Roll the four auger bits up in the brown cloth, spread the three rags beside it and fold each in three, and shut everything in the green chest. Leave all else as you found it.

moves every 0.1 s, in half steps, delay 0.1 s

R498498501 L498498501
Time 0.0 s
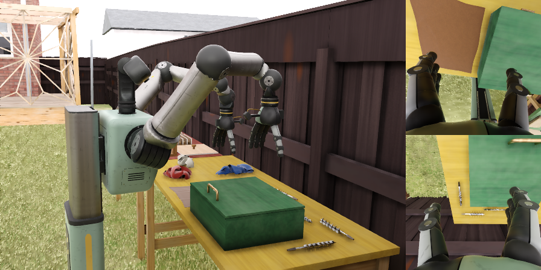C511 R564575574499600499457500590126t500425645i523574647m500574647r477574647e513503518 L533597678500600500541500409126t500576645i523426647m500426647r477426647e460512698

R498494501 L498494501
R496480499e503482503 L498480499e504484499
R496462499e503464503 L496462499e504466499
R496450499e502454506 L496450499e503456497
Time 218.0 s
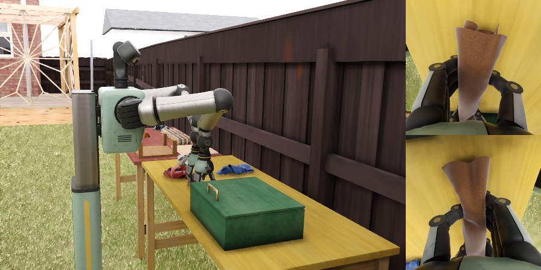C511 R509650686498600499405498468005t500482645i523504646m500504646r477504647e523538626 L500649718499600499595501532024t500526644i523488645m500484646r477484646e473541777

R525478508 L525476508
R527478509501500498500 L529478509
R532482510 L532482510501500498500
R538486513501498496500 L537484513
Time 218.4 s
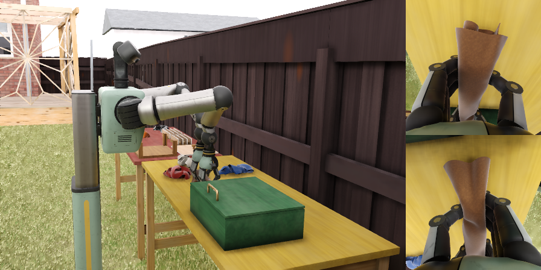C511 R515646689500600500405500468005t500482645i523504646m500504646r477504647e522535625 L506645720499600500595501532024t500526644i523488645m500484646r477484646e473539777

R543490516501498496500e497492513 L543488514503500495500
R548492518501500496500e498494515 L548492516502500493500
R550494518502500493500e498498515 L550494518502500493500
R552494517502500493500 L553494519
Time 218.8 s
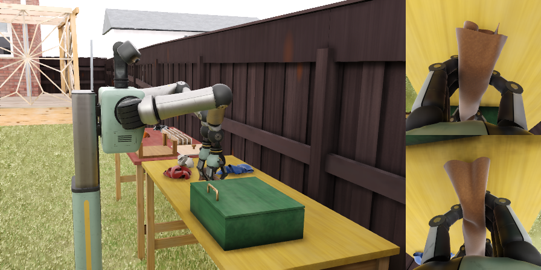C511 R525644692502600501406503467005t500482645i523504646m500504646r477504647e522534628 L516644724502600501595497532024t500526644i523488645m500484646r477485646e474538775

R555494519502500493500 L555494519502500493500e509494481
R553494519 L555494519502500493500
R550494518503500495500 L552494517502500493500
R552494517502500493500 L552496517502500493500
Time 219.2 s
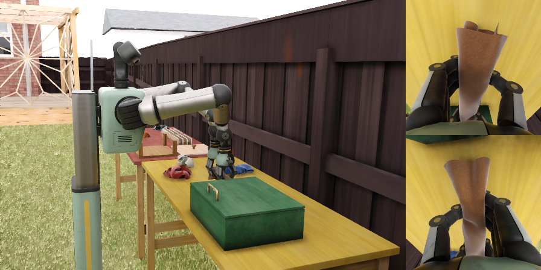C511 R537644696506600502406506467005t500482645i523504646m500505646r477504647e522535631 L529643728506600502595494532024t500526644i523488645m500484646r477485646e476537771

R552494517502500493500 L552494517
R553494519502500493500 L553494519503500495500
R552494517 L553494519502500493500
R550496518500500494500 L550494518502500493500
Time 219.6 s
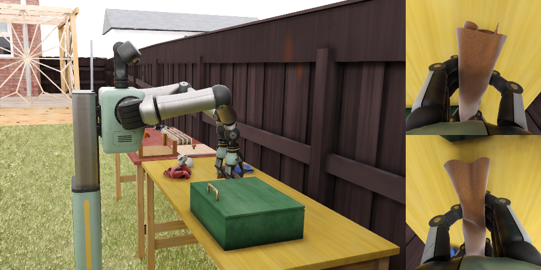C511 R550643701510599504406511467005t500482645i523504646m500505646r477504647e521536636 L541643732510599504594490532024t500526644i523488645m500484646r477485646e478539767

R550496518502500493500 L550496516502500493500
R548496516504500491500 L548498516502500491500
R547498515503500489500 L546500517503500489500
R545500515503500489500e495512528 L546500517505500488500
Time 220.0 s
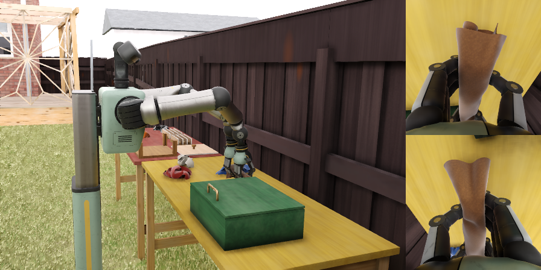C511 R561643705515599505407516468005t500482645i523504646m500505646r477504647e521538641 L552643736515599505594485531024t500526644i523488645m500484646r477485646e480541763

R544502517505500488500e495512528 L545502515505500488500
R546502517505500488500r500499499 L545502515503500489500t500489497i500505499m500506498r500507498
R545502515505500488500 L545502515503500489500
R545502515503500489500 L545500515505500488500m500507498r500507498
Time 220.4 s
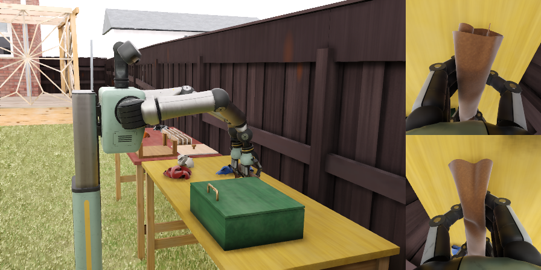C511 R572644708523597508408524468005t500482645i523504646m500505646r477504647e520541645 L563644740522597508592477531016t500520643i523489645m500487646r477486646e482544758

R541502514503500489500 L543500514505500486500t500490497i500506498m500508498r500508498
R537502515505500488500 L537504513503500487500
R534502512503500489500 L532504512503500489500t500489497
R523506508502500491500e496532518 L525504508502500491500m500508497r500508497
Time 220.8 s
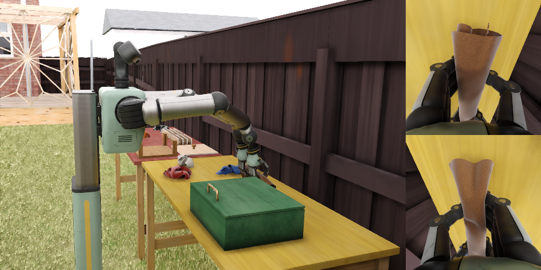C511 R582646712531594511411533469005t500482645i523504646m500505646r477504647e519545649 L574646743531594511590467530016t500520643i523489646m500487646r477486646e484548754

R514506505502500493500e500532506 L514506505i500507498
R506508500 L505506503501500496500r500509497
R502508499501502496500 L500506500503500495500m500509497
R498508499 L498506501t500488496e505506488
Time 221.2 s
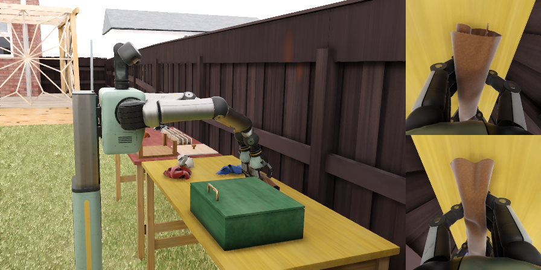C511 R585648713534593512412536469005t500482645i523504646m500505646r477504647e519549649 L577648744534593511589464530016t500520644i523489646m500487646r477487647e484551754

R495510497501500498500 L494510500501500498500
R495508497 L494506500
R491508496 L491508498
R491506496 L489506497i500507497r500509497
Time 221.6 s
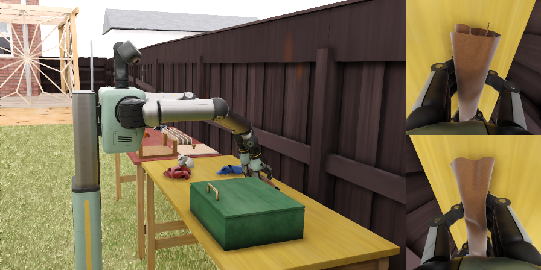C511 R585651713535593512412537470005t500482645i523504646m500505646r477503647e519550649 L576650744535593512588463529016t500520644i523489646m500487647r477487647e484551753

R488506495 L487506497
R486506495 L487504497
R489504497 L487504497
R489504497 L487504497
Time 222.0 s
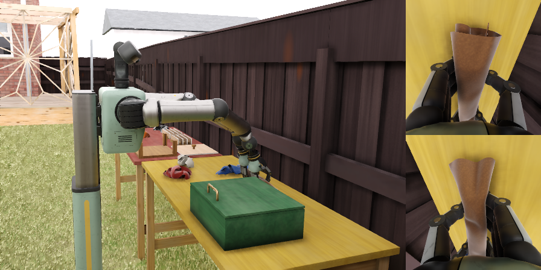C511 R583653712535593512412537470005t500482645i523504646m500505646r477504647e520550648 L574652743535593512588463529015t500520644i523489646m500487647r477487647e484552755

R488504495 L487504497
R488504495 L486502495i500508497
R486504495 L486502495
R486502495 L486500495499500502500
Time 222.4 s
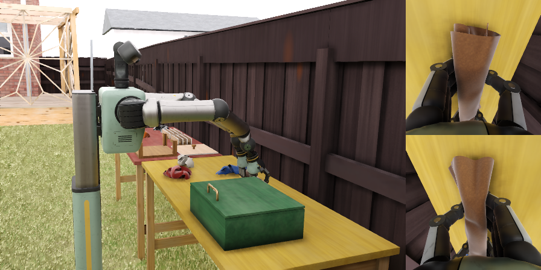C511 R581654712535593512412537470005t500482645i523504646m500505646r477504647e520550646 L572654743535593512588463529015t500520644i523488646m500487647r477488647e483552757

R486502493 L486500495m500509497
R486500495 L486500495
R486500495499500502500 L484500496
R486502495 L484500496r500508497
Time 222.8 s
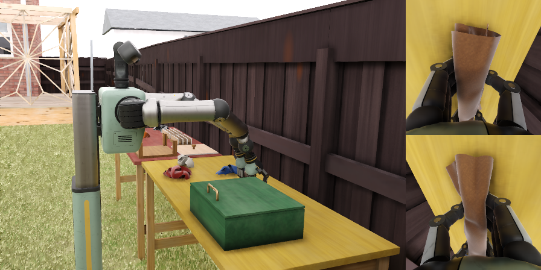C511 R579655711535593512412537470005t500482645i523504646m500505646r477504647e521550645 L570655742534593512588464530015t500520644i523488647m500488647r477488647e483551758

R486502495e501512498 L484500496501500502500
R486502495e504518493 L486500495
R488502493e504518493 L488500495
L491500496
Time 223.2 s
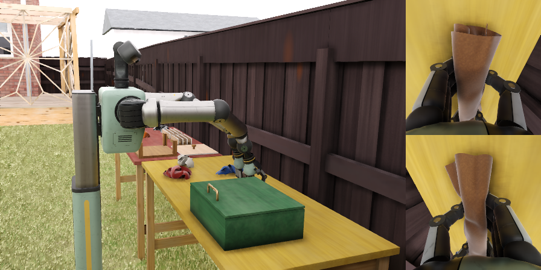C511 R576656710534593512412536470005t500482645i523504646m500505646r477504647e521552642 L568656741534593512589464530015t500520644i523488647m500488647r477488647e482551759

hold
hold
hold
hold
hold
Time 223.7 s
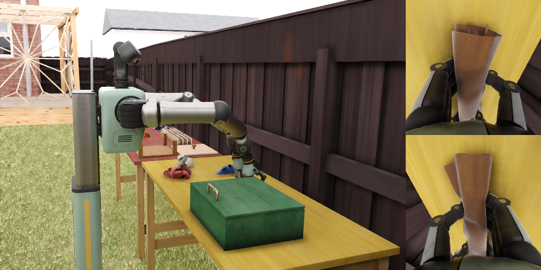C511 R576656710534593512412536470005t500482645i523504646m500505646r477504647e521552642 L567656741534593512589464530015t500520644i523488647m500488647r477488646e482551759

hold
R494498500499500504500 L494496500499502504500
R493500498498500509500 L491498498496502509500
R493502496497500511500 L491500498496500509500
R493502496497502511500 L491500498496500509500
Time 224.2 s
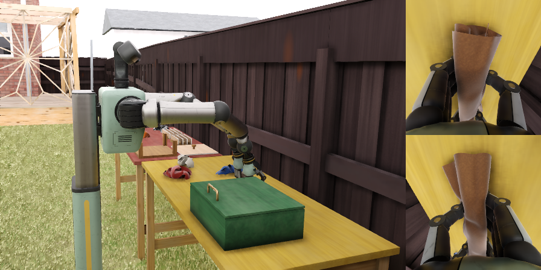C511 R575657709529595510410531469005t500482645i523503646m500505646r477504647e521553644 L566656741529595510590469530015t500520644i523487647m500488647r477489646e483552758

R493502498496502509500 L491500498497500511500
R493502498496500509500 L491498498497500511500
R493504496496500509500 L491498498496500509500
R493506496496500509500 L493498498498502509500
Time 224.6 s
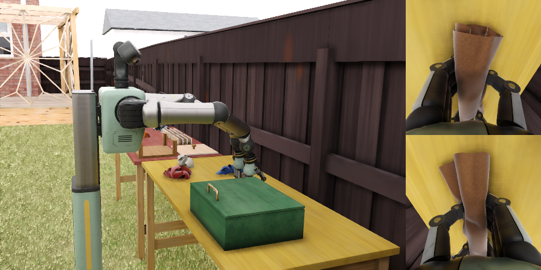C511 R574657709522597508408524469005t500482645i523503646m500504646r477504647e520554647 L565657740522597507592477531015t500521644i523487647m500488647r477489646e484553755

R493504496498500507500 L493498498500502506500
Li500511496
hold
hold
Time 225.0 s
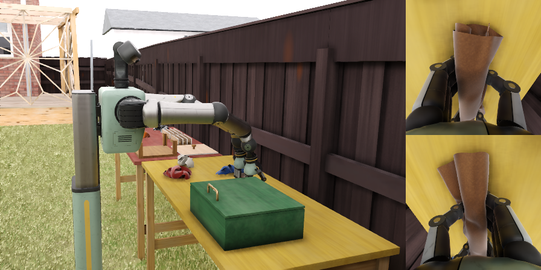C511 R574657709520598507407521469005t500481645i523503646m500504646r477504647e520554648 L565658740520598507593479531015t500521644i523486647m500488647r477489646e484554753

hold
Lt500487495
hold
hold
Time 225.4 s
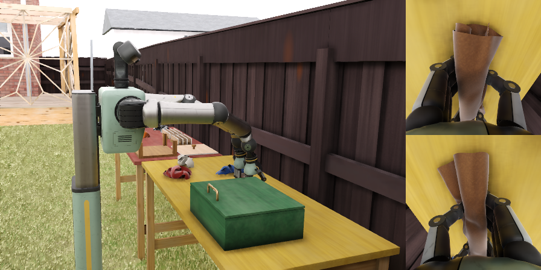C511 R574657709520598507407521469005t500481645i523503646m500504646r477504647e520554648 L564658740520598507593479531015t500521644i523487647m500488647r477489646e484554753

R498496499500500500500
hold
hold
hold
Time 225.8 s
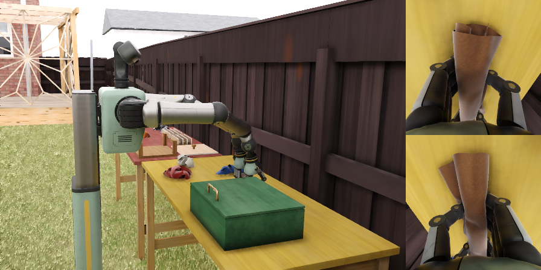C511 R574657709520598507407521469005t500482645i523503646m500504646r477504647e520554648 L565658740520598507593479531015t500521644i523487647m500488647r477489646e484554753

hold
R498496499
hold
hold
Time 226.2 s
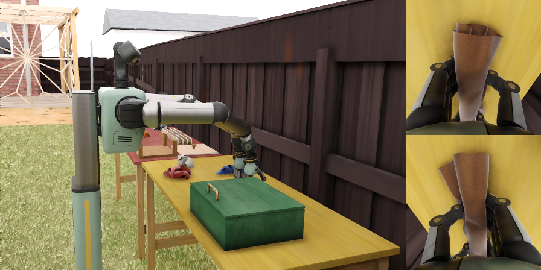C511 R574657709520598507407521469004t500482645i523503646m500504646r477504647e520554648 L565657740520598507593479531015t500521644i523487647m500488647r477489646e484554753

hold
hold
hold
Le499524498
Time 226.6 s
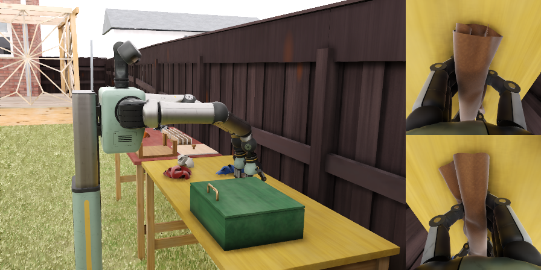C511 R574657709520598507407521469004t500482645i523503646m500504646r477504647e520554648 L565657740520598507593479531015t500521644i523487647m500488647r477489646e484554753

hold
R496498499 Le498530499
R496500499m500500501r500499500 L496496499i500510496
R496504499499500502500t500498500i500505501m500505501r500504500 L494498500499500502500t500493497i500504497m500502498r500501498e499522490
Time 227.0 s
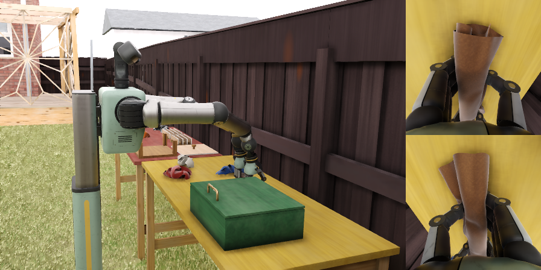C511 R574657709520598507407521469004t500482645i523503646m500505646r477505647e520554648 L564658740519598507593479531015t500521644i523487647m500488647r477489646e483558755

R495508497497500505500t500494500i500515501m500514501r500513500 L496496499499500502500t500502500i500493499m500491500r500490500
R493510498497500505500t500492500i500514500m500518500r500513499 L496496499499500504500t500509501i500485499m500484500r500483500
R493506498497500505500t500493500i500515500m500516500r500516500 L498496499499500504500t500511501i500485499m500484500r500483500
R497500497499500504500t500494500i500511500r500512500 L498496499497500505500t500511501m500487499r500486500
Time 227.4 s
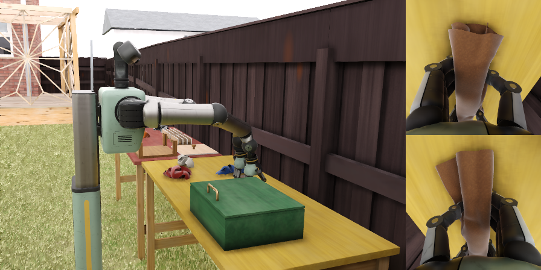C511 R573659708516599505407517468027t500476645i523517647m500520647r477518647e518556651 L565658740517598506593482531034t500526644i523475646m500475647r477475646e484560752

R497498497499500504500t500497500i500508500 Lt500506501i500495501m500494500r500491500
R498498499499500504500t500499500r500503500 L494498500499500504500t500502500i500499500m500499500
R496500499499500504500 L494498502499500504500t500499500i500501500r500501500
R495500497497500505500 L496498499499500504500m500502500r500503500
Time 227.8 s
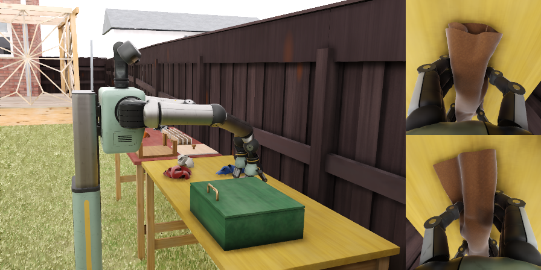C511 R573659708513599505406514468035t500473645i523525647m500525647r477525647e517557653 L564657740514599504594486532045t500532645i523470647m500470647r477467646e485561748

L496498501499500504500r500504500
hold
hold
R498498499 Lr500502500
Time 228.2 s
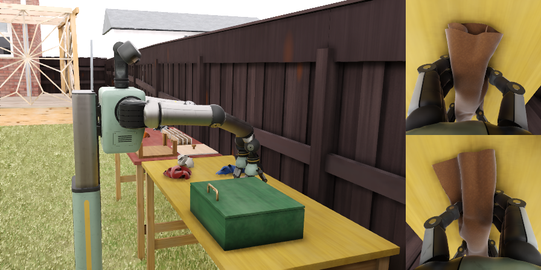C511 R573659708511599504406512468035t500473645i523525647m500525647r477525647e517557655 L565658740511599504594488532043t500531645i523471646m500471647r477470647e485562745

Lr500502500
Lr500502500
Lr500502500
Lr500502500
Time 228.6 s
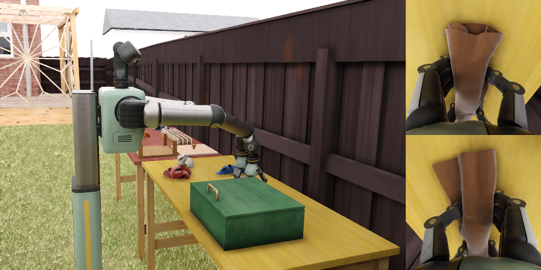C511 R573659708511599504406512468035t500473645i523525647m500525647r477525647e517558655 L565658740512599504594488532043t500531645i523471646m500471647r477470647e485562745

R495498497 L491496498r500502500
R495498495
hold
hold
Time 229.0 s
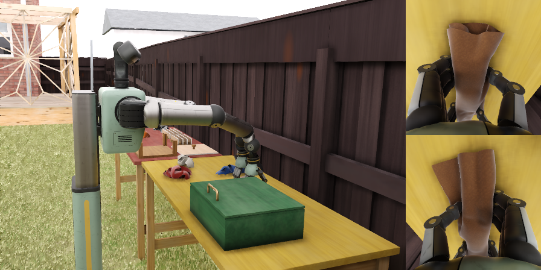C511 R573659708512599504406512468035t500473645i523525647m500525647r477525647e517557655 L564657740512599504594488532043t500531645i523471646m500471647r477471647e485562745

hold
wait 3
Lr500501499e500514485
Le501522479
Le500526475
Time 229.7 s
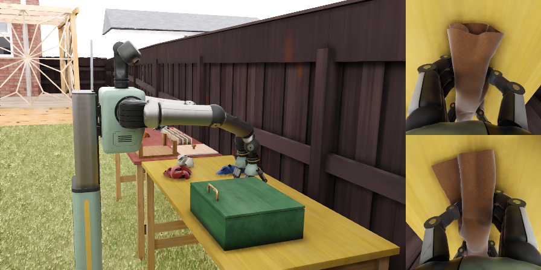C511 R573659708511599504406512468035t500473645i523525647m500525647r477525647e517557655 L565657740512599504594488532043t500531645i523471646m500471647r477471647e485563745

Le501524471
L493498498r500501500e500516469
Le500512469
Le501510473
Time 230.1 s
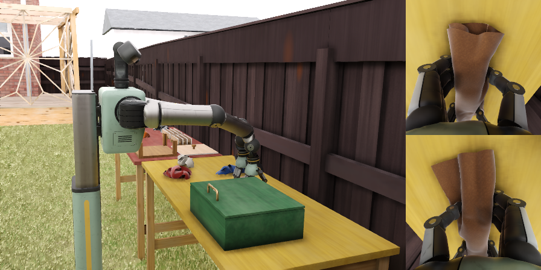C511 R573659708511599504406512468035t500473645i523525647m500525647r477525647e517557655 L565658740511599504594488532043t500531645i523471646m500471647r477471646e485567740

Le500508477
Le498504484
Lr500501500
Le496506509
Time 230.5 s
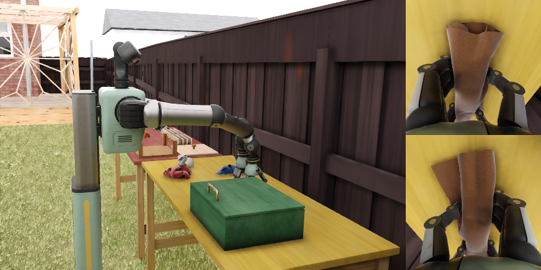C511 R573659708511599504406512468034t500473645i523525647m500525647r477525647e517557655 L565658740511599504594488532043t500531645i523471646m500471647r477471646e485567738

hold
Le497502497
Le492518523
Le488530534
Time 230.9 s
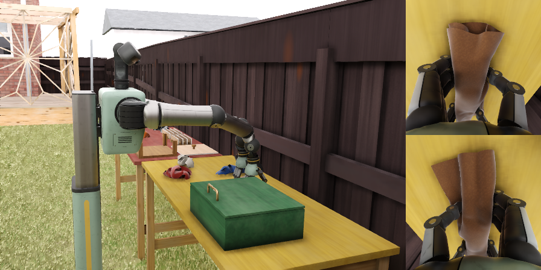C511 R573659708511599504406512468034t500473645i523525647m500525647r477525647e517557655 L565658740512599504594487531043t500531645i523471646m500471647r477471647e485568740

Lr500501500e487536538
L486498508499500502500e486538533
Le489532520
Le490528509
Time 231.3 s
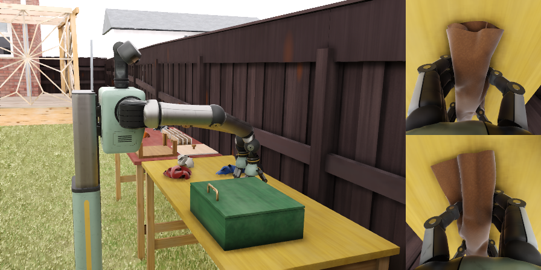C511 R573659708511599504406512468034t500473645i523525647m500525647r477525647e517557655 L564658740511599503594488531043t500531645i523471646m500471647r477471647e482576747

Le491528504
Le490528503
Le489530499
Le487534497
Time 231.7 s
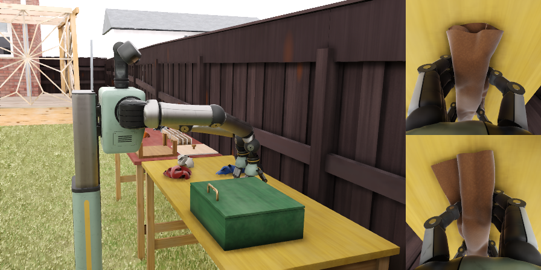C511 R573659708512599504406512468034t500473645i523525647m500525647r477525647e517557655 L564658740511599503594488532043t500531645i523471646m500471647r477471647e479583748

Rt500499500i500502500m500502500r500502500 Lt500502500i500498500m500498500r500499500e488532493
R496496499499500502500t500495500i500505500m500505500r500505500 L498496499t500506500i500494500m500494500r500494500
Rt500491500i500508500m500508500r500509500 L498496499501500502500t500509500i500491500m500491500r500490500
R498496499499500502500t500489500i500510500m500510500r500511500 Lt500511500i500489500m500489500r500486499
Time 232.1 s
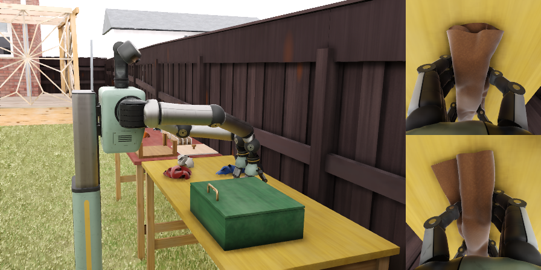C511 R573659708510599503406511468039t500471645i523528647m500528647r477528647e516558656 L564658740511599503594489532048t500533645i523468646m500468647r477468647e478587747

R497496497499500504500t500488500i500511500m500512500r500511500 L496496499499500502500t500511500i500490500m500490500r500488500
R498494499i500509500r500508500 L496496499499500502500r500493500
R498494499501500502500 Lr500498500
R497496497499500502500 L496496499501498502500
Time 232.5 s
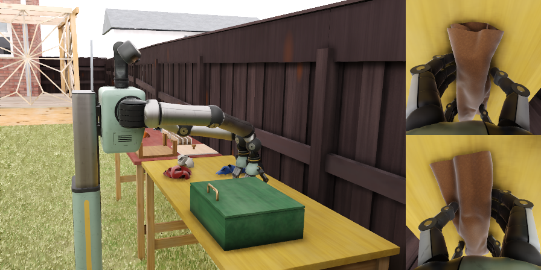C511 R573658708508600503406509468062t500459645i523539647m500540647r477539647e515559659 L564657740509600502594491532070t500544645i523457646m500457647r477456647e479585747

R497496497499500502500 L496496499499498504500
R495496497499500502500
R495496497499500502500 L496498499499502502500
R495496497 L496498499499500502500
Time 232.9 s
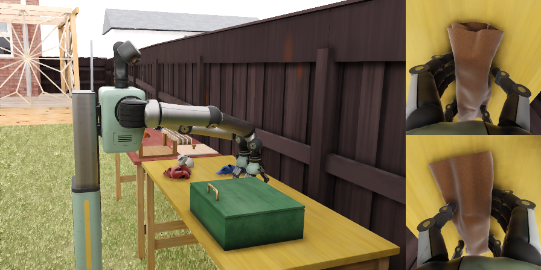C511 R574658708506600502406506468065t500458645i523541647m500541647r477540647e513560663 L564657740506600502594493532071t500545645i523457646m500457647r477456646e480582746

R495496497501500502500 L496496499
R495496495
hold
hold
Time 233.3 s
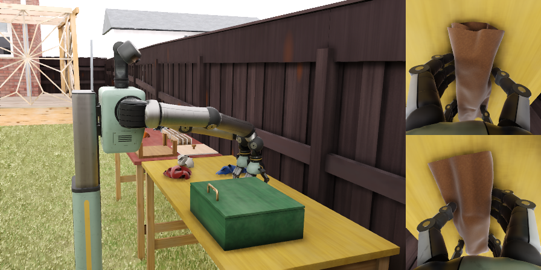C511 R574658709505600502405505468065t500458645i523541647m500541647r477540647e512561663 L564657740505600501594495532071t500545645i523457646m500457647r477456646e481581746

hold
hold
hold
R493498496
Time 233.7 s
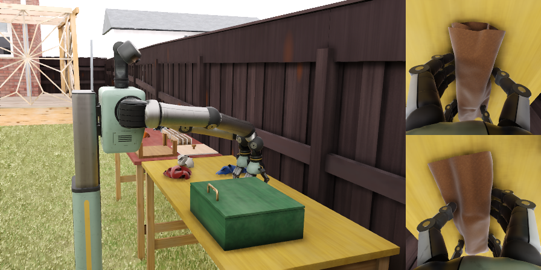C511 R574658708505600502405505468065t500458645i523541647m500541647r477540647e512561663 L564657740505600501594495532071t500545645i523457646m500457647r477456646e481581746

R492496494
hold
hold
hold
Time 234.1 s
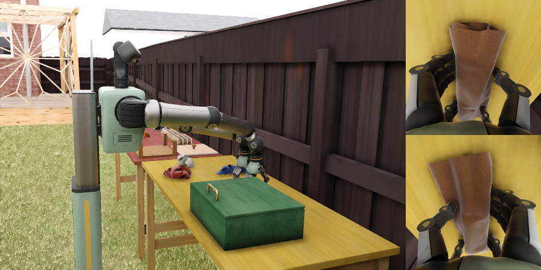C511 R574657708505600502405505468065t500458645i523541647m500541647r477540647e513560662 L564657740505600501594495532071t500545645i523457646m500457647r477456646e481581746

hold
Le509476496
Le514460492
Le515456488
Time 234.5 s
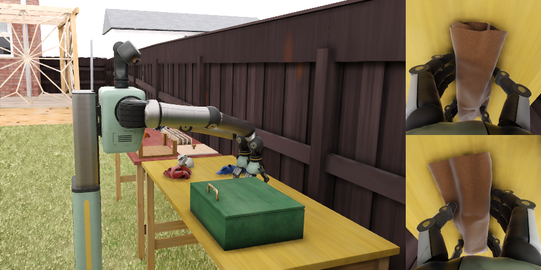C511 R574658708505600502405505468065t500458645i523541647m500541647r477540647e513560662 L564657740505600501594495532072t500545645i523457646m500457647r477456646e482577746

Le514456484
Le513456478
hold
L492496500
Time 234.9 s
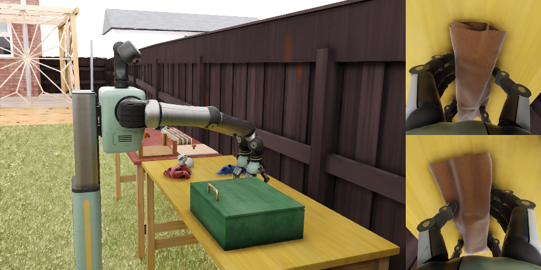C511 R574657708505600502405505468065t500458645i523541647m500541647r477540647e513560662 L565657740505600501594494532072t500545645i523457646m500457647r477456646e484569742

hold
hold
hold
R493484496 L493482498e502498506
